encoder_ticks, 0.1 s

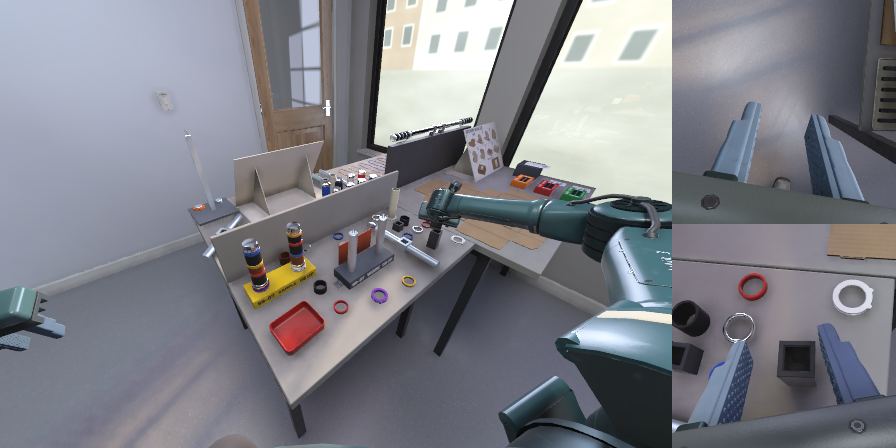R joints 86 67 -104 79 -138 59 85, 565 -593 111, 45 -58 -68, -79 -62 1, 50. L joints 94 70 -96 107 -103 73 45, 497 355 154, 34 3 -94, 11 -99 1, 34. Torso joints 359. Base. Head -22 34. Camera 111 -34 525, 77 -32 -56, -38 -92 0
3030,2815,864,2943,475,2719,3014,50,3119,2842,959,3263,878,2882,2565,34,359,0,0,2048,1793,2434

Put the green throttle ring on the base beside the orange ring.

2995,2753,868,2871,474,2774,3104,50,3119,2842,959,3263,878,2883,2565,34,359,0,0,2048,1794,2434
